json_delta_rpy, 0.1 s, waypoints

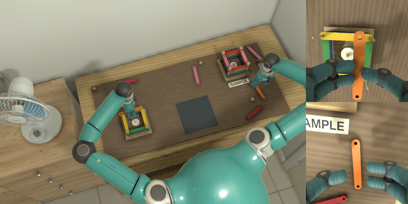R 380 -489 59, 0 0 -100, -4 -100 0, 28, tips 0 -23 130, 12 21 131, -12 22 130. L 519 163 136, 0 0 -100, 98 -19 0, 9, tips 0 15 129, 12 -11 131, -12 -11 131. Base. Camera -129 252 1585, 40 -13 -91, -44 -90 -7

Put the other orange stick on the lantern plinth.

{"right": {"position": {"x": -11.3, "y": 1.4, "z": -26.7}, "thumb": {"thumb_x": 0.0, "thumb_y": 0.6, "thumb_z": 0.0}, "index": {"index_x": 0.0, "index_y": 0.8, "index_z": -0.1}, "middle": {"middle_x": 0.0, "middle_y": 0.4, "middle_z": 0.8}}, "left": {"position": {"x": 15.9, "y": -8.3, "z": -5.1}, "rotation": {"roll": 0.3, "pitch": -0.1, "yaw": -0.4}, "grip": 0.00, "thumb": {"thumb_x": 0.0, "thumb_y": -3.2, "thumb_z": -1.6}, "index": {"index_x": 0.0, "index_y": 1.9, "index_z": -1.3}, "middle": {"middle_x": 0.0, "middle_y": 1.5, "middle_z": -1.0}}, "base": {"forward": 0.0, "left": 0.2, "turn_left": 0.0}}
